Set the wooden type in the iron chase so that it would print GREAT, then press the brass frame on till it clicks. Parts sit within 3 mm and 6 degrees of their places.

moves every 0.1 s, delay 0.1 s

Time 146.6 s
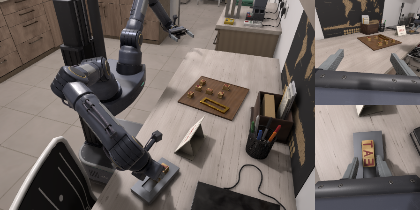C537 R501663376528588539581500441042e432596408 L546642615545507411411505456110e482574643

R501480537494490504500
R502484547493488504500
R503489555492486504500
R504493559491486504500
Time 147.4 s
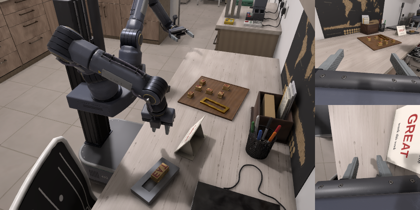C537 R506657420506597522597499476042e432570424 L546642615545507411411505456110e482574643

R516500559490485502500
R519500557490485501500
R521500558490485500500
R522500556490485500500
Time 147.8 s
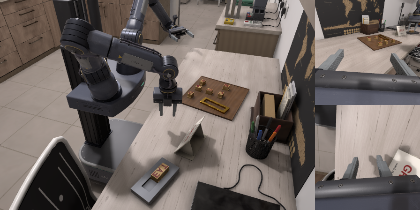C537 R516657448500600505600500501042e443568429 L546642615545507411411505456110e482574643

R523500555490485499500
R525500555490485499500
R527500556490485498500e550509517
R527499554491485497500e549510522
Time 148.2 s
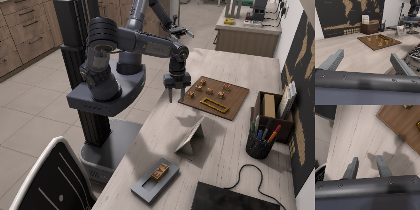C537 R527657472503599489597500524042e463570435 L546642615545507411411505456110e482574643

R528499556491485497500e550510529
R528499554491486496500e548510535
R529499555490485495500e545511541
R530499555491484495500
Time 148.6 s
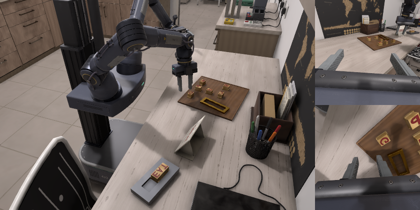C537 R538657493510597478591500542042e484574450 L546642615545507411411505455110e482574643

R530501554491485495500
R530502551492485494500
R530504550492485493500
R529505545493487493500e521516545
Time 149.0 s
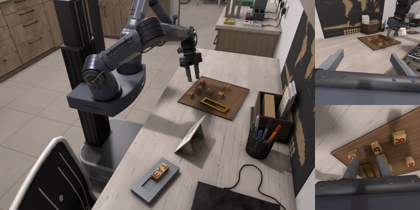C537 R554659519525591468577500563042e498580471 L546642615545507411411505455110e482574643

R524506535495489495500e516516535
R518505525496491496500e511513526
R511504515498495497500
R506502508499497498500
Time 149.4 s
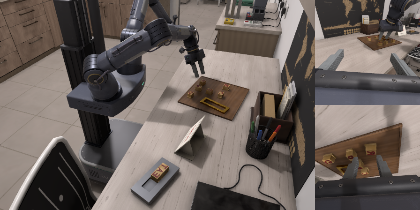C537 R560661528533588467571501571042e503585484 L546642615545507411411505456110e482574643

hold
hold
hold
hold
hold
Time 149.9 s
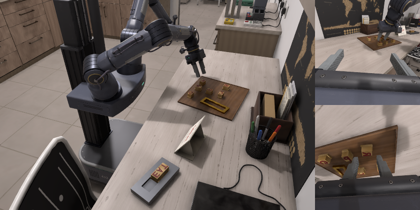C537 R561661529534588467569500572042e503586484 L546642615545507411411505456110e482574643

hold
R498500499
hold
R499499499
hold
R499500499
R501504497
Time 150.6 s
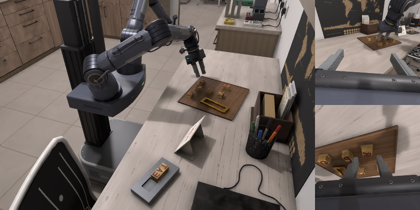C537 R561662529534588467569500572042e503586484 L546642615545507411411505456110e482574643

R503508496
R505514494
R506518492
R505516492
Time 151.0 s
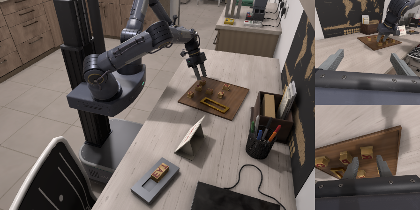C537 R563667526534588467570500572042e505588483 L546642615545507411411505456110e482574643

R504511495
R501505497
R500501499
hold
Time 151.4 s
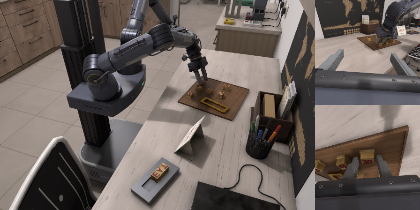C537 R565671525534588467570500572042e505590483 L546642615545507411411505456110e482574643

R499499500500500500460
R499499499500500500460
R499499499500500500460
hold
R499499500501500500464
hold
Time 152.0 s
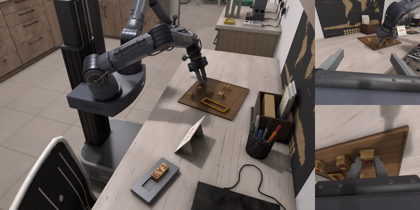C537 R565671525534588467570500572027e505590483 L546642615545507411411505456110e482574643

hold
hold
hold
R499499499
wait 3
R499497500
R498493499
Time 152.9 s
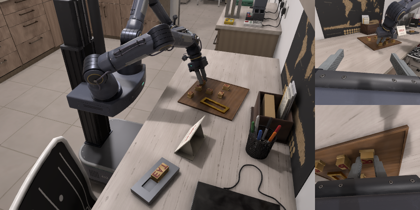C537 R565670525534588467570500572027e505590483 L546642615545507411411505456110e482574643

R497486497500501500500
R496481494500502500500
R492475487500505499500e492488489
R486472477500507499500
